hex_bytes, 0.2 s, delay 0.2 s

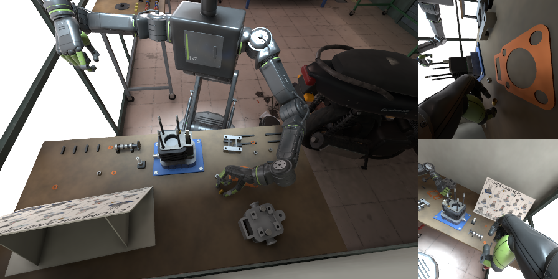R -345 400 537, 25 97 4, 11 1 -99, 11, tips 18 28 106, 17 66 108, 6 44 74, -10 40 66, -22 39 60. L 70 677 237, -58 66 -47, 63 -1 -78, 13, tips 15 -27 125, 15 -66 125, 7 -44 74, -10 -40 66, -21 -39 59. Base. Camera 1498, 3 83 55, 100 -3 0

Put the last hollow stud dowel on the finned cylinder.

800800800800800800E1680080080080080080080080080080080080080080080082C7FB826800800800DD1800800800800800800800800800800800800800800800800800800
